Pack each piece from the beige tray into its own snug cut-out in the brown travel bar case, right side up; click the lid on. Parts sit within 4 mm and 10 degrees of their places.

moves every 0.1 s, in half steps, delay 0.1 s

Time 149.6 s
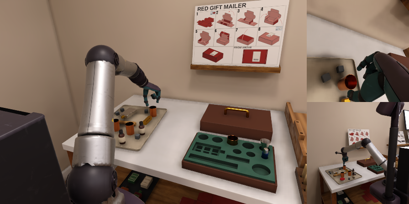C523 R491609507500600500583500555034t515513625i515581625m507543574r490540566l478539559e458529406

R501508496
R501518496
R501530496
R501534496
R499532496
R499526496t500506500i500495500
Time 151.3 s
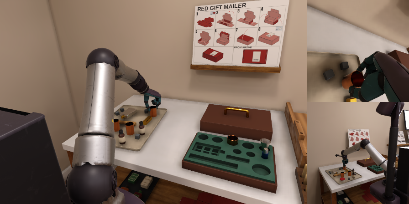C523 R491617507500600500583500555020t515522624i515571625m507543572r490540564l479540557e457531408

R501478496m500500497r500500497l500500498
R503456495m500500497r500500497l500500498
R507432493
R520416479m500500497r500501497l500501498
R540412457
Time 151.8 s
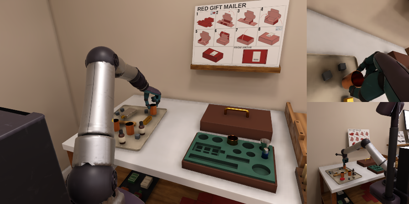C523 R491610507500600500583500555019t515523624i515571625m507544568r490540560l479540554e458528405

R562422434m500500497r500501497l500501498
R581438416
R593456405m500501498r500501498l500501498e540446424
R599472398e540452426
R601482395
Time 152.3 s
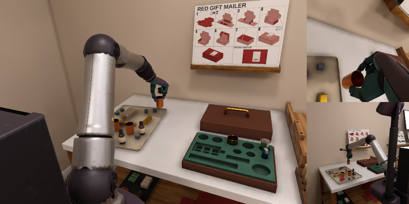C523 R505597493500600500583500555020t515523624i515571625m507544564r490542556l478542551e464517391

R601490395
R601492395
R602494393
R602494393
R601494393
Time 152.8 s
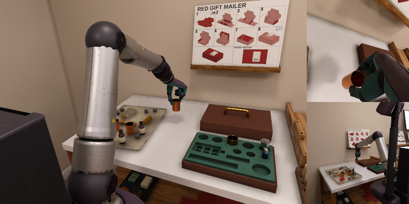C523 R525596473500600500583500556020t515523624i515571625m507545563r490542556l478542551e470511378

R601494395
R601494395
R603494395
R601496395
R601494395
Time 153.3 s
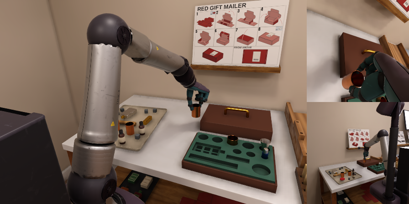C523 R545595452500600500583500555020t515523624i515571625m507545563r490542556l478542551e475508369

R601494393
R601494395
R603498395
R601502395
R599508396
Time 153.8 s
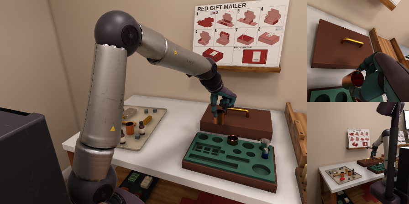C523 R566594431500600500583500555020t515523624i515571625m507545563r490542556l478542551e483508361

R592518403
R581528416t500510498m500501499r500501500
R560540436
R538546457
R518544478
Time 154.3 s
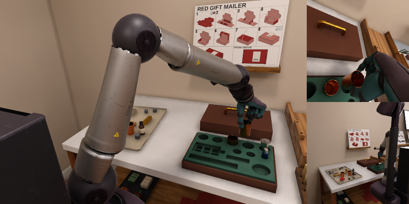C523 R583599415500600500583500555020t514523624i515571625m507545563r490543556l478542551e492511357

R506532491
R501520496
hold
hold
hold
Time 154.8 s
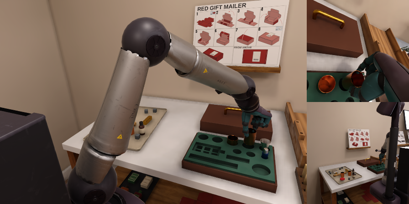C523 R584605413500600500583500555021t514523624i515571625m507546562r490543556l478542551e495512357

hold
R498498498
hold
R496498499
R494498499
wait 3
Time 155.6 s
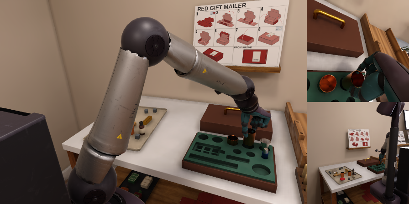C523 R584605413500600500583500555021t514523624i515571625m507546562r490543556l478542551e494512357

hold
R500502500
R500508500
R500512500
R500516498
R500516498
R500516498
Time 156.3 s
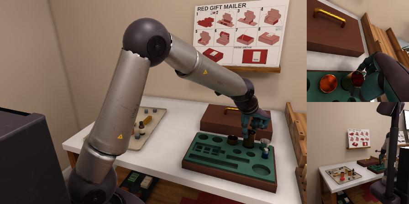C523 R584607413500600500583500555021t514523624i515571625m507546562r490543556l478542551e495512358

hold
hold
hold
hold
R498508498
R498518498
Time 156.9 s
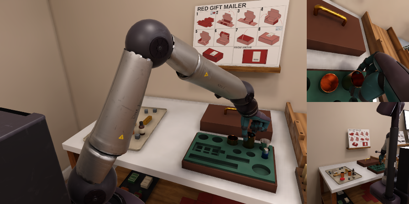C523 R584609413500600500583500555021t514523624i515571625m507546562r490543556l478542551e496513358

R498526498
R498530498
R498526498
R500522498
R500512498
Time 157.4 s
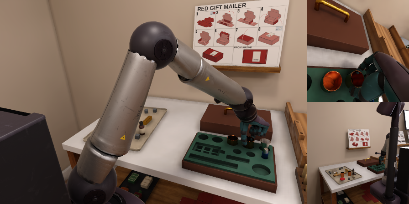C523 R584615413500600500583500555021t514523624i515571625m507546562r490543556l478542551e499514359

R500508498t501508499i501491499
R498502498t500503500i500497500
Rt500499500i500501500
Rt500497500i500503500
Rt500495500i500505500
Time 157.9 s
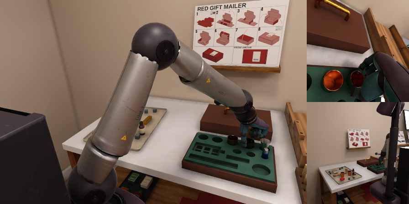C523 R584616413500600500583500555024t514520624i515573626m507546562r490543556l478542551e499515359

Rt500493500i500507500m500499505r500500503l500498503
Rt500495500i500505500m500499506r500499504l500499503
Rt501498500m500500506r500498507l501498506
Rm500500506l501500504
Rm500499505r499501503l500500503
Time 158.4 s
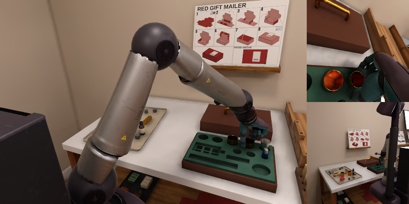C523 R584616413500600500583500555032t515515624i515579626m507545570r490541563l479540556e499515359

Rm499499504r500500502l500500502
R500490498r500500502
R500478498m500500501
R494456501r500499501l500499501
R487432505r500499501
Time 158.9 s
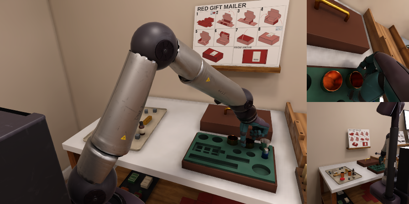C523 R584613413500600500583500555031t515515624i515579626m506544574r490541565l478540559e498514358

R466418513t500505500i500495500l501499501
R438418525
R406430538t500505500i500494500
R383448549t500504500i500494500
R372464553t500504500
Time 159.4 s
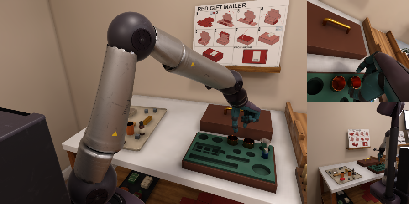C523 R571599419500600500583500555023t515520624i515572626m506544574r490540566l479539560e484508358

R367478556t500504500
R365486557t500503499i500495499
R363492557500498502500t500502500i500499500
R363494557
R363494557
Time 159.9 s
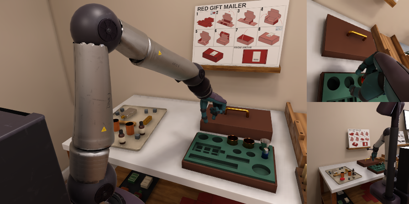C523 R544596430500600500583500556017t515524624i515569626m506544574r490540566l479539560e468504356

R363494557
R365494557
R365496557
R365496557
R363496557
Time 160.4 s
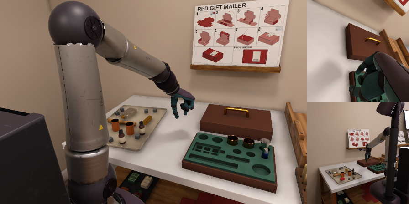C523 R517595442500600500583500556017t515525624i515569626m506544574r490540566l479539560e461503353

R363496557
R363498557
R365504557e500506529
R372512553
R385522548
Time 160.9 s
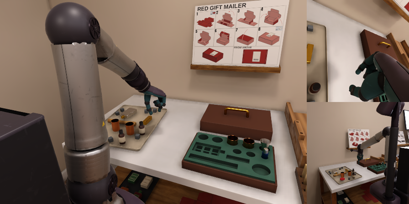C523 R490596454500600500583500556017t515525624i515569626m506544574r490540566l479539560e460503357

R408534537
R438544525
R464546514
R485536505
R494522499
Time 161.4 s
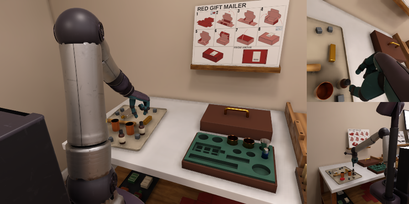C523 R477603459500600500583500556017t515525624i515569626m506544574r490540566l479539560e459505366

hold
R502504498
R502500498
hold
hold
hold
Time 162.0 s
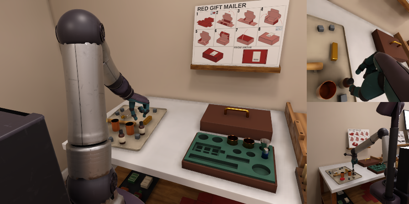C523 R477605459499600500583500556017t515525624i515569626m506544574r490540566l479539560e459505367

hold
R504498497
hold
R505498497
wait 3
R499508496
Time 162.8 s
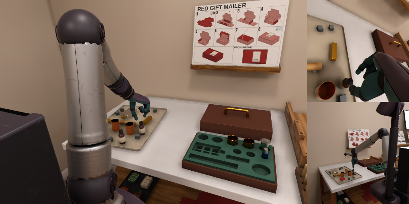C523 R477605459499600500583500556017t515525624i515569626m506544574r490540566l479539560e459505366

R499518496
R499528496500502500500
R502532498
R502530498
R502528498t500505500i500494500
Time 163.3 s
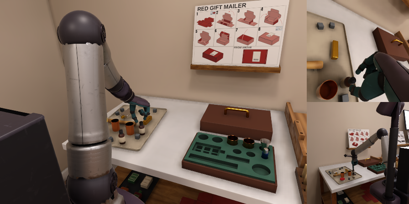C523 R477610459500600500583500555017t515525624i515569626m506544574r490540566l479539560e459506369

R500520498
R502512498t499505500i500494500
R502506498t500504500i501494500
Rt500504500i501494500
Rt500505500i501493500
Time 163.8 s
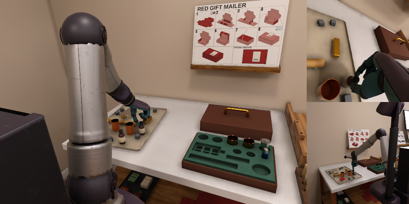C523 R477613459500600500583500555006t515531625i516561626m506544574r490540566l479539560e459507371

Rt500503499i500496498
Rt501507498i501492497m500500498r500500498l500501498
Rt501512496i502488495m500500497r500500497l500500497
Rm500500497r500500497l501500497
Rt501512496i502488496m500500497r500500497l501500497
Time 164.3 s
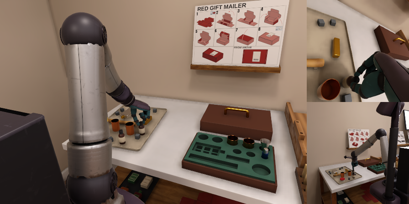C523 R477613459499600500583500555005t515532624i516559625m507544571r490540563l479539557e459507371

R500490498m500500497r500500497
R500478498m500500497r500500497l500500498
R505454495t501512497m500500497r500500497l500500498
R514428489
R534414479m500500497r500501497l500501498
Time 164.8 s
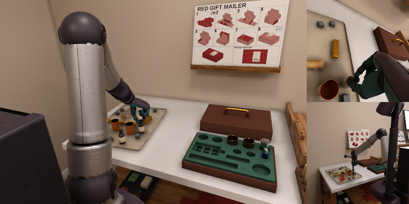C523 R478607459499600500583500555005t515532624i516559625m507544567r490540559l479539553e459506368

R562412463
R589426447m500500497
R611444434r499501499l500501499
R622464426
R629478422
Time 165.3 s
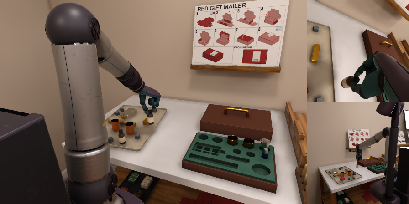C523 R495594449499600500583501555005t515532624i516559625m507544564r490541557l478541551e459503353

R631486422m500501499r500502499l500501499
R633492421
R631492422
R631494422
R631494422
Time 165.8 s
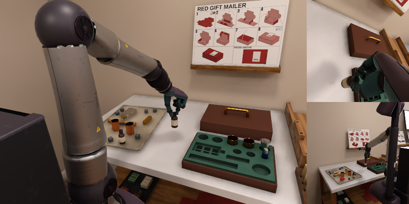C523 R521592434499600500583501555005t515532624i516559625m507545563r490543556l478542551e459502347

R633494421
R633494421
R633494421
R633494421
R633494421
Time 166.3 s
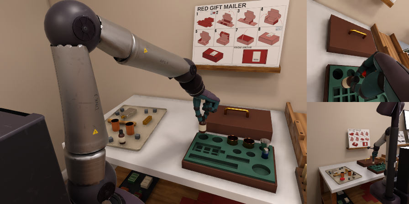C523 R547591419499600500583501555005t515532624i516559625m507545563r490543556l478542551e464503351

R631498422
R631502422
R625512423
R614522429
R591534445
